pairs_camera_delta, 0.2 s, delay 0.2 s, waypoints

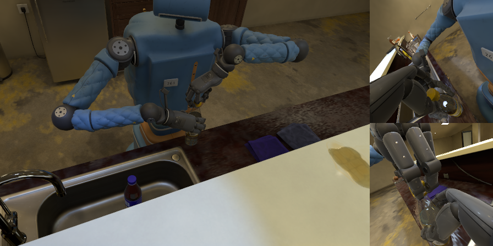R 41 -18 1125, 36 -5 93, 86 42 -30, 49, tips 17 13 123, 26 78 125, 6 80 124, -15 76 121. L 50 -86 1058, -9 69 71, 89 -26 37, 33, tips 17 -21 124, 26 -71 125, 6 -71 124, -13 -40 66. Camera 923, 10 -70 -71

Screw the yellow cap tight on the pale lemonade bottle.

R: position x=-1 y=+0 z=+0 rotation rx=-0.2 ry=+0.1 rz=+0.6 grip=-15 thumb thumb_x=+4 thumb_y=+27 thumb_z=-5 index index_x=-1 index_y=-15 index_z=-3 middle middle_x=+0 middle_y=-9 middle_z=-2 ring ring_x=-1 ring_y=-5 ring_z=-1 | L: position x=-1 y=-1 z=-1 rotation rx=+2.0 ry=-13.9 rz=-13.5 grip=-1 thumb thumb_x=+0 thumb_y=+0 thumb_z=+0 index index_x=+0 index_y=+0 index_z=+0 middle middle_x=+0 middle_y=-1 middle_z=+0 ring ring_x=+0 ring_y=+0 ring_z=+0
